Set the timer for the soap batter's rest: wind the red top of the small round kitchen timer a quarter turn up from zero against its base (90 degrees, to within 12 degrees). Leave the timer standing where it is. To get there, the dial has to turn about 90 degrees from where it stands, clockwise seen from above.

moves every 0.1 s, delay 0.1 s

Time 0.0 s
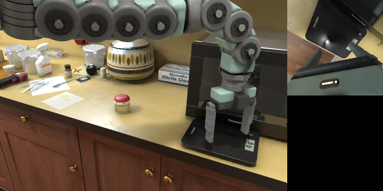C525 R563605400503600498595498532110e507519391

hold
R498500501499500499500
R495499502499500498500e488504503
R495496504499500497500e483507507
R500494507498499495500e483515519
R501493505498500494500e481522529
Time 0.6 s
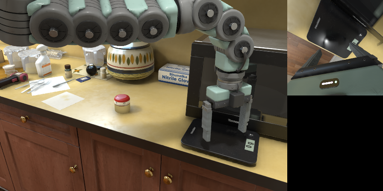C525 R561604401507600496595495532110e503521392

R495495504498502495500e480524538
R490495502497503495500e477523550
R488495505497502495500e477519553
R483497505496502495500e476514551
R486494504495502494500e477509546
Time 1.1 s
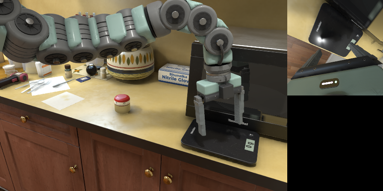C525 R558600403517598493594485530110e492532413

R485493508495502493500e475506545
R481490512495503491500e468507551
R476488515494504490500e460506554
R473487518493504489500e454504552
R470488522494504489500e450505549
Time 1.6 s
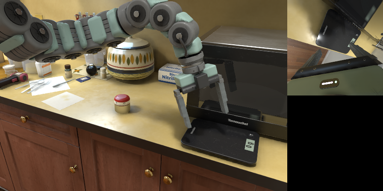C525 R547594408533593486592471526110e476535438

R467488525495505489500e447506544
R466489525495505491500e449510537
R469489526496505492500
R469489526497504493500e452509525
R466491528498504494500e452514520
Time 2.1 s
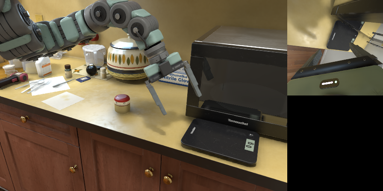C525 R530589420547585478588457520110e448537459

R465493530499505495500e453522514
R463494535501505496500e454522510
R461494536502506496500e453512510
R459497538503506498500e454505510
R458500538503505500500e457498510
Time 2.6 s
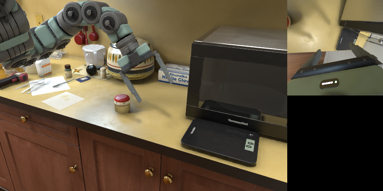C525 R509586437552582475585449511110e423544466

R458502538504506502500e460491511
R458504539506506503500e466491509
R458507539507506505500e472494507
R458510536507506507500e477494506
R465510531507506508500
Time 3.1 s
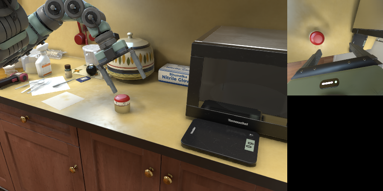C525 R486588456545587478588453497110e402542470

R475508523506504507500
R487505513504502505500
hold
hold
hold
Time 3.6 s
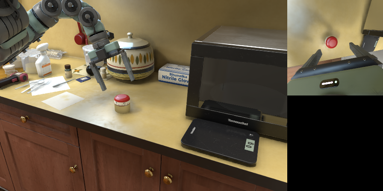C525 R477591463537591482592461489110e398540471

hold
hold
R503508501504501506500
R506516502507502511467
R508519501508502515500
R504522501509502516500
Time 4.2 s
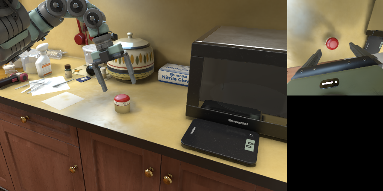C525 R479595464529595486594469486110e404539472

R504523501510502517500e547504494
R501524501509502516500e544508491
R501520500506501511500
R499515500504501506500
R499508500
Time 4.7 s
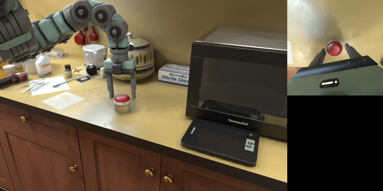C525 R481607464502600498598497481077e425540470

hold
hold
R499500500500500500460
R499500500500500500460
R500500500500500500460
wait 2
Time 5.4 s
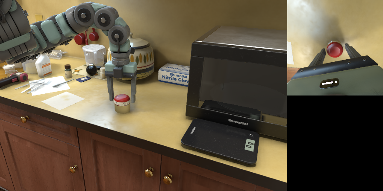C525 R480609464500600500598500480077e426541469

R500501500500500500460
R500500500500500500460
R500500500500500500490
R500501500500500500490
R500503500500500500490
R500505500500502500500
R500505500500512500500e500507498
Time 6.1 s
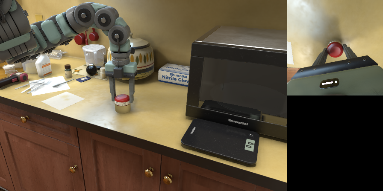C525 R480609464500600500598500480061e426541469

R500505500500524500500
R499505500500537500500
R499505500500547500500
R499505500500552500500
R499505500500553500500e500505498
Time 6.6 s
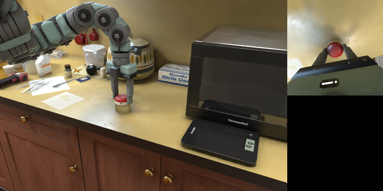C525 R480609464500600500575500434061e426542469

R499505500500553500500e500505498
R499505500500552500500e499502499
R499505500500544500500e500503499
R499505501500533500500e499503499
R499505501500518500500e497504498
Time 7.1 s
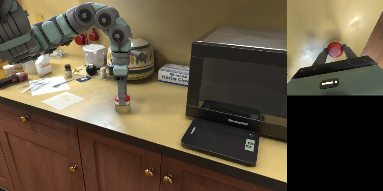C525 R481609464500600500494500400061e427542469

Re498502499
R499505501500501500500
hold
hold
R499503501500500500510
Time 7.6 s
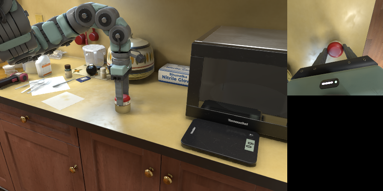C525 R481609464500600500478500403061e427542469

R499501501500500500517
hold
hold
R500500500
hold
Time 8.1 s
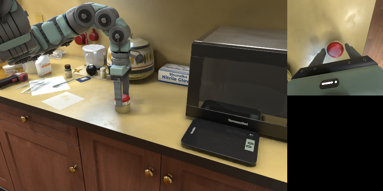C525 R480609464500600500478500403078e427542469

hold
R500498500500500499532
R500487500498500494500
R501475500495500489500
R501468500493500486500e467490511
R503467499491500484500e465487512
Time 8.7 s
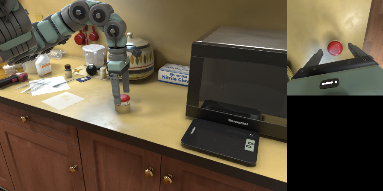C525 R480603464508600497478499403104e421541470

R504469497491500484500e465487509
R506471495491500484500e467496504
R508475492491501483500e471506500
R510478492491500483500
R509484492493500487500
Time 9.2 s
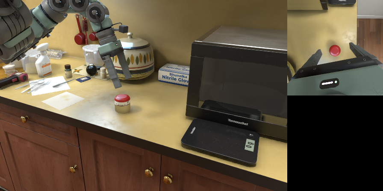C525 R483586462538590481475490404110e402538473

R508489493495500490500
R505495496497500494500
hold
R501500500
hold
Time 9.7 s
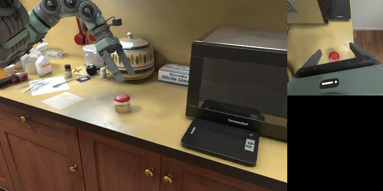C525 R486583460549584476474488404110e399541472

hold
hold
hold
hold
hold
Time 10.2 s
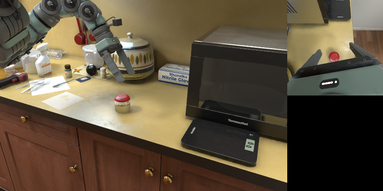C525 R486583460549584476474488404110e400541472

hold
hold
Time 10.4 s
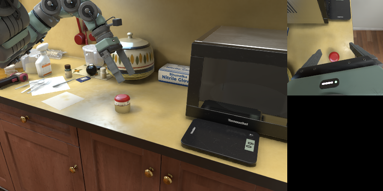C525 R486583460549584476474488404110e400541472

hold
hold
hold
hold
hold
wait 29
done
